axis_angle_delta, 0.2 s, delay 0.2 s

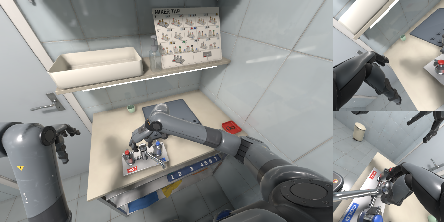R 474 7 136, 1 -1 -100, 2 100 -1, 45, tips 16 16 124, 26 77 125, 6 77 125, -13 40 66. L 468 266 272, 0 0 -100, -100 0 0, 96, tips 17 13 122, 29 -106 123, 6 -107 125, -18 -107 121. Base. Camera 130 -23 682, 71 -19 -68, -26 -96 0

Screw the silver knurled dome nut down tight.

right position: 0.0 0.0 0.2; rotation: 0.00 0.00 1.00 51.4; gripper: 4.6; thumb: 0.0 0.0 0.0; index: 0.0 0.1 0.0; middle: 0.0 0.0 0.0; ring: 0.0 0.0 0.0
left position: 0.0 0.0 0.0
